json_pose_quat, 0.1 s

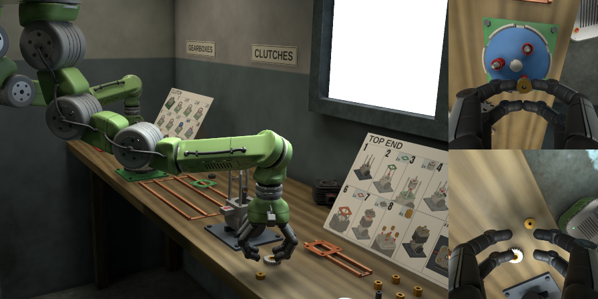R 325 -649 39, 0 0 -100, -69 73 0, 30, tips 19 -23 131, 18 23 131, -18 23 130, -18 -23 130. L 638 244 80, 0 0 -100, -97 24 0, 19, tips 20 18 131, 18 -17 131, -18 -7 130, -18 7 130. Base. Camera -532 -1293 548, 72 65 -23, 67 -74 1
{"right": {"position": [0.325, -0.649, 0.039], "rotation": [0.000, -0.370, 0.929, 0.002], "gripper": 0.030, "thumb": [0.019, -0.023, 0.131], "index": [0.018, 0.023, 0.131], "middle": [-0.018, 0.023, 0.130], "ring": [-0.018, -0.023, 0.130]}, "left": {"position": [0.638, 0.244, 0.080], "rotation": [0.000, -0.617, 0.787, -0.001], "gripper": 0.019, "thumb": [0.020, 0.018, 0.131], "index": [0.018, -0.017, 0.131], "middle": [-0.018, -0.007, 0.130], "ring": [-0.018, 0.007, 0.130]}, "base": [0.000, 0.000, 0.000]}

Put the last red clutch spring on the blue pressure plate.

{"right": {"position": [0.325, -0.650, 0.039]}, "left": {"position": [0.639, 0.244, 0.079], "gripper": 0.023, "thumb": [0.020, 0.021, 0.131], "index": [0.018, -0.020, 0.130], "middle": [-0.018, -0.011, 0.130], "ring": [-0.018, 0.011, 0.129]}}
